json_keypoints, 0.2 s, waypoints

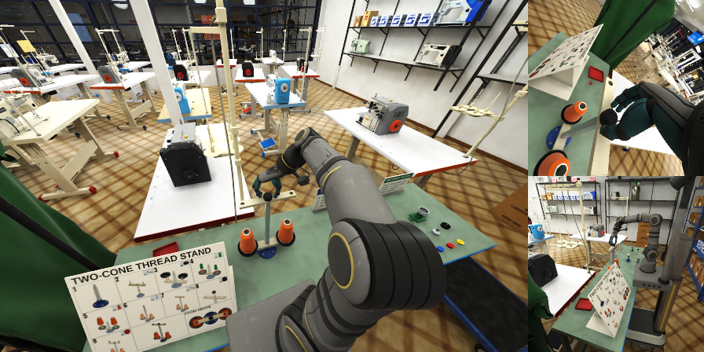R 388 -27 359, -1 0 -100, 48 88 -1, 36, tips 12 15 104, 18 63 105, 4 64 105. Base. Camera 18 128 774, 72 -27 -64, -36 -93 0
{"arm": {"points": [389.8, -26.4, 478.6, 374.8, -51.5, 358.9, 401.5, -2.2, 358.3], "thumb": [12.1, 14.9, 104.2], "index": [17.7, 63.4, 105.2], "middle": [3.8, 63.7, 105.0]}, "base": [0.0, 0.0, 0.000]}

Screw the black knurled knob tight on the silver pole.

{"arm": {"points": [388.7, -26.4, 477.4, 392.2, -54.9, 357.5, 385.2, 1.2, 357.3], "thumb": [12.3, 15.4, 104.2], "index": [18.1, 63.8, 105.1], "middle": [3.8, 63.6, 105.0]}, "base": [0.1, 0.0, 0.000]}
